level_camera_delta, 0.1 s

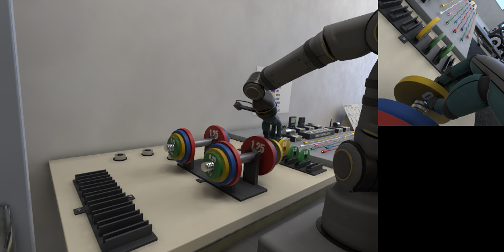R 278 176 707, 2 100 1, 83 -3 56, 6, tips 13 30 104, 20 49 105, 6 49 106. Base. Camera 301, 1 18 98, 100 -4 0

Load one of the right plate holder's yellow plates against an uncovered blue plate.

R496498496500500500494t502521491i498489496m499489495 B500500500
